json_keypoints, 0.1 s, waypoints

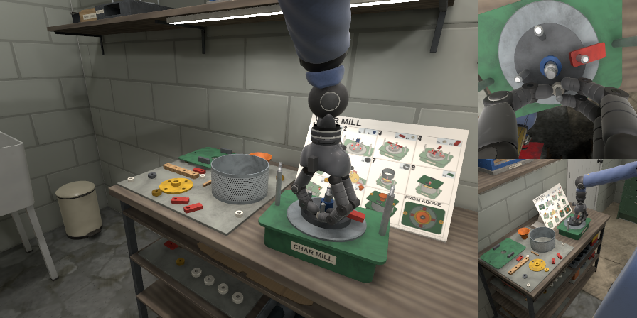R 840 -482 99, 1 -6 -100, -1 -100 6, 10, tips 0 -19 159, 15 15 160, -15 14 160. Base. Camera 351 -758 433, 61 71 -35, 76 -65 1
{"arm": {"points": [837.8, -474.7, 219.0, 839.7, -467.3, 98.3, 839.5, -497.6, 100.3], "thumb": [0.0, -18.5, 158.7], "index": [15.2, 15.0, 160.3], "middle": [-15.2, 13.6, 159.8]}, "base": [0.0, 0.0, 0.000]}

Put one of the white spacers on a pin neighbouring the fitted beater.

{"arm": {"points": [837.6, -475.3, 218.6, 839.7, -464.2, 97.7, 839.5, -501.2, 100.0], "thumb": [0.0, -22.6, 159.0], "index": [15.2, 18.8, 160.4], "middle": [-15.2, 17.8, 159.9]}, "base": [0.0, 0.1, 0.000]}
